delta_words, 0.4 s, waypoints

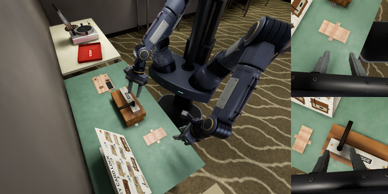R -72 592 533, -22 91 -36, -84 1 54, 45. L 149 632 313, -38 86 33, 65 0 76, 44. Base. Camera 783, -1 76 65, 100 1 0

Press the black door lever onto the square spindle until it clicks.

R right 1 up 43 away 43 tipnear 3 ccw 21 tipleft 2 L right 0 tipaway 0 B500500500
